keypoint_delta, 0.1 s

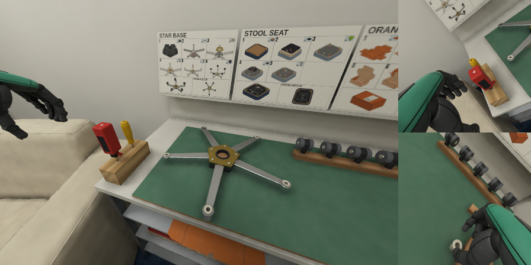R 647 369 81, 0 100 5, 5 -5 100, 21, tips 16 22 124, 15 72 126, 6 44 74, -10 40 66, -22 39 59. L -364 150 269, 1 100 -1, -20 -1 -98, 62, tips 15 -8 124, 21 -85 126, 4 -85 125, -12 -86 122, -27 -88 109. Base. Head 0 20. Camera 433, 0 54 84, 100 0 0

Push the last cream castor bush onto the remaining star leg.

R505500496500500505500501496t500500500i500499500m500500500r500500500l500500500 L500500500501501505499501496t499501500i500500500m500500500r500500500l500501500 B500500500
